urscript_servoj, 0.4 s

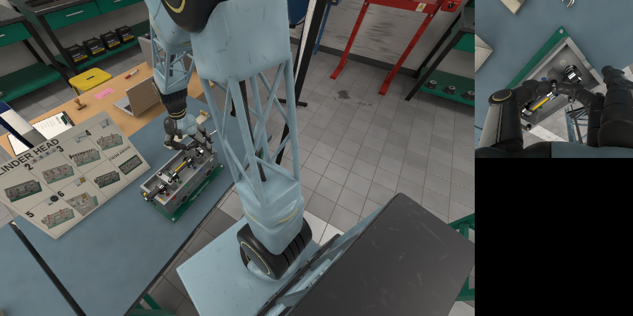R joints -6 14 -8 126 3 40 115, 548 -8 149, 0 1 -100, -49 -87 0, 5, tips 0 -15 158, 30 96 176, 0 13 161, -30 98 175. Torso joints 476. Base. Camera -1 158 780, 48 -37 -79, -61 -79 0
servoj([-0.1034, 0.2394, -0.1362, 2.2067, 0.0597, 0.7004, 2.0127])
rq_move(246)
set_thumb([0.000, -0.015, 0.158])
set_index([0.030, 0.096, 0.176])
set_middle([0.000, 0.013, 0.161])
set_ring([-0.030, 0.098, 0.175])
set_torso([0.476])
set_base([0.000, 0.000, 0.0000])

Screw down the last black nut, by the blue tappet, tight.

servoj([-0.1025, 0.2408, -0.1355, 2.2072, 0.0604, 0.6982, 2.0108])
rq_move(240)
set_thumb([0.000, -0.017, 0.158])
set_index([0.030, 0.098, 0.175])
set_middle([0.000, 0.015, 0.161])
set_ring([-0.030, 0.099, 0.175])
